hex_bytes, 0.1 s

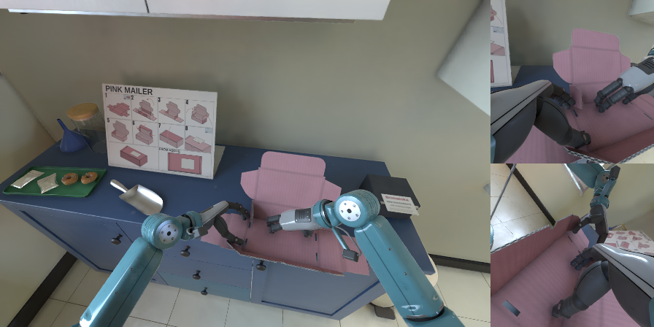R 126 545 286, 1 98 22, -98 -3 18, 83, tips 12 -3 124, 21 95 125, 4 94 125. L -8 532 292, 73 67 -15, -20 0 -98, 63, tips 16 -7 125, 21 -85 125, 4 -86 125. Base. Head 10 44. Camera 1362, 0 69 72, 100 0 0

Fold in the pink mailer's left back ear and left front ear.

8008008008008008004BD80080080080080080080080080080580080880080080056F7F28028048008008007FF7F0801800800800800800
